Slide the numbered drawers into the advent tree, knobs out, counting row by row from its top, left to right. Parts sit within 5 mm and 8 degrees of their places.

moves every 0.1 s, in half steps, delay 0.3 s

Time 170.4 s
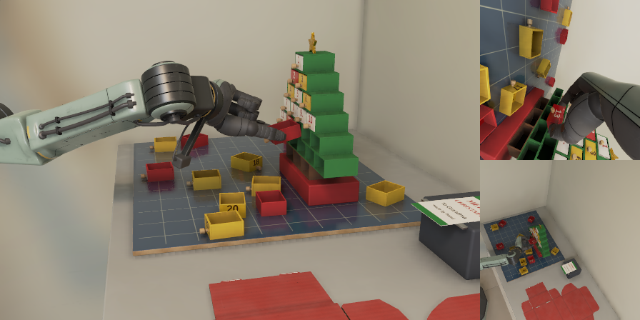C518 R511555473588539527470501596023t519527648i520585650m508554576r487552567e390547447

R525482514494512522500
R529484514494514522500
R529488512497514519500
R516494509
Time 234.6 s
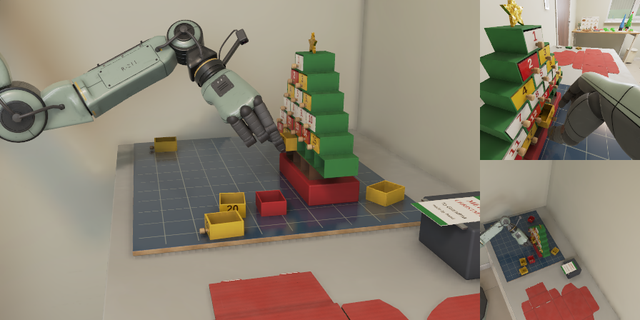C518 R512561479557581511520500402030t519522648i520590650m508553587r487548578e395544473

R525498499
R522498506
R514500503
R512500502
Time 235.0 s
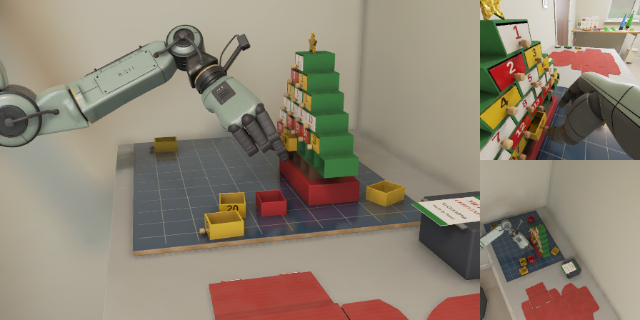C518 R514562473557581512520500402030t519522648i520590650m508552590r487548580e394545470

R509500501
hold
R500500500
hold
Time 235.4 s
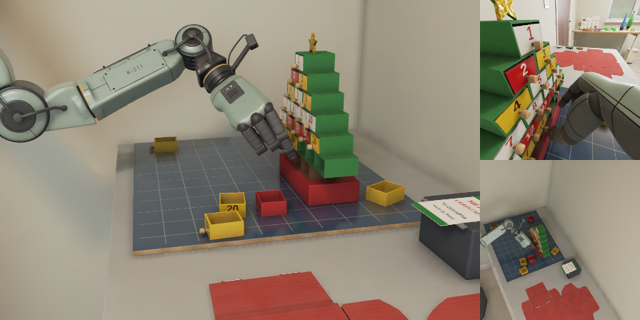C518 R518562474557581511519500402030t519522648i520590650m508552590r487548580e397543471

hold
hold
hold
R480500497499498503500
R459500499498492505500
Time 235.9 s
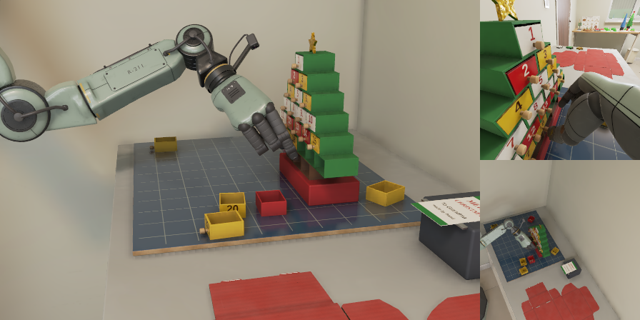C518 R518562474557581511519500402030t519522648i520590650m508552590r487548580e397543471

R447498519496474512500
R445498539494454522500
R448498548491442525500
R452498553487438527500
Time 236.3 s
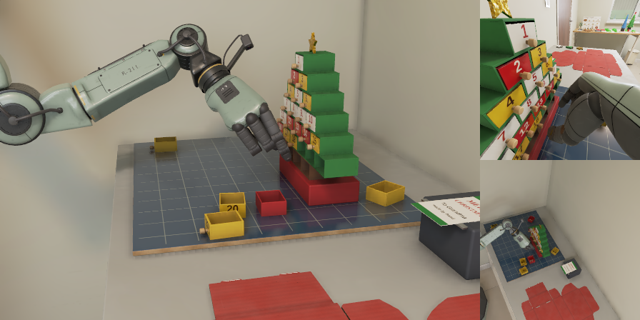C518 R513563474555583512522500402030t519522648i520590650m508552590r487548580e394545470

R456500552482438526500
R460500550481436523500
R462500550478436520500
R462500550476438516500
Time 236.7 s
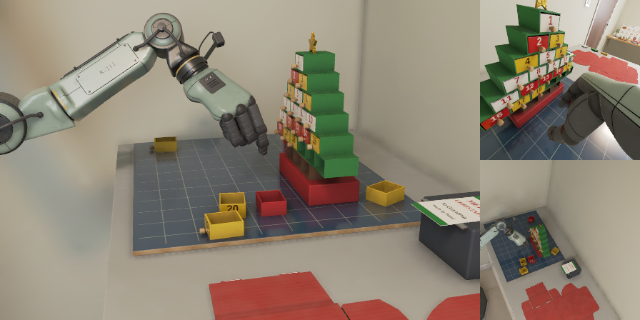C518 R502562482536591522554500416030t519522648i520590650m508552590r487548580e387548468

R462500550474438515500
R463500547472436511500
R463500547472436507500
R461502548471438503500
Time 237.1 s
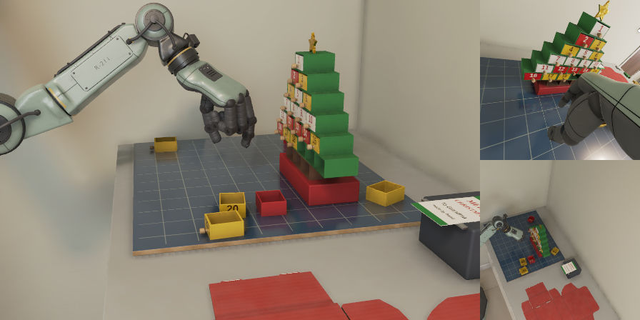C518 R490563495508599515590500456030t519522648i520590650m508552590r487548580e386548469

R459502549471438498500
R458502547473438496500
R458502547474438493500
R456504546472438490500
